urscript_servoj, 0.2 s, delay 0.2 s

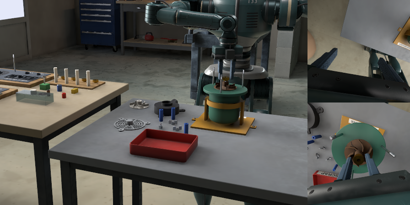R joints 91 19 -95 104 -90 86 -116, 394 -14 198, 0 0 -100, -36 93 0, 35. L joints 18 110 -8 128 111 -87 33, 299 373 310, 0 0 -100, 0 -100 0, 110. Torso joints 429. Base. Camera 2080 114 599, -93 -23 -29, -24 97 0
servoj([1.5951, 0.3288, -1.6536, 1.8179, -1.5665, 1.4948, -2.0271]) # right
rq_move(174) # right
servoj([0.3138, 1.9164, -0.1392, 2.2401, 1.9442, -1.5124, 0.5822]) # left
rq_move(0) # left
set_torso([0.429])
set_base([0.000, 0.000, 0.0000])

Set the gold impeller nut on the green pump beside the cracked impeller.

servoj([1.6244, 0.3280, -1.6627, 1.8172, -1.5379, 1.4882, -1.1156]) # right
servoj([0.3141, 1.9235, -0.1183, 2.2314, 1.9628, -1.5270, 0.5776]) # left
set_torso([0.422])
set_base([0.000, 0.000, -0.0002])
